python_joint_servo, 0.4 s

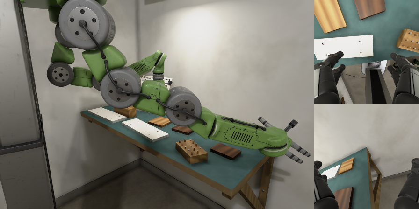R joints 26 26 33 15 94 -55 38, 767 -336 144, 87 37 -32, 20 -87 -45, 126, tips 18 -101 127, 18 102 129, -18 102 129, -18 -102 129. L joints -3 -19 84 47 119 148 -144, 490 176 186, -1 0 -100, 7 -100 0, 111, tips 18 64 147, 18 -64 147, -18 -64 147, -18 64 147. Torso joints 725. Base. Camera -33 -742 503, 47 84 -28, 87 -49 0
right.servo_j([0.459, 0.448, 0.581, 0.267, 1.633, -0.954, 0.671])
right.gripper.move(0.126)
right.move_thumb(0.018, -0.101, 0.127)
right.move_index(0.018, 0.102, 0.129)
right.move_middle(-0.018, 0.102, 0.129)
right.move_ring(-0.018, -0.102, 0.129)
left.servo_j([-0.054, -0.325, 1.465, 0.826, 2.083, 2.590, -2.506])
left.gripper.move(0.111)
left.move_thumb(0.018, 0.064, 0.147)
left.move_index(0.018, -0.064, 0.147)
left.move_middle(-0.018, -0.064, 0.147)
left.move_ring(-0.018, 0.064, 0.147)
torso.move(0.725)
base.move(0.000, 0.000, 0.000)

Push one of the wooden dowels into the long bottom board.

right.servo_j([0.459, 0.442, 0.592, 0.267, 1.629, -0.956, 0.679])
right.move_index(0.018, 0.103, 0.129)
right.move_middle(-0.018, 0.103, 0.129)
right.move_ring(-0.018, -0.103, 0.129)
left.servo_j([-0.285, -0.182, 1.162, 0.927, 2.201, 2.447, -1.965])
left.gripper.move(0.087)
left.move_thumb(0.018, 0.054, 0.147)
left.move_index(0.018, -0.047, 0.147)
left.move_middle(-0.018, -0.047, 0.147)
left.move_ring(-0.018, 0.046, 0.147)
torso.move(0.723)
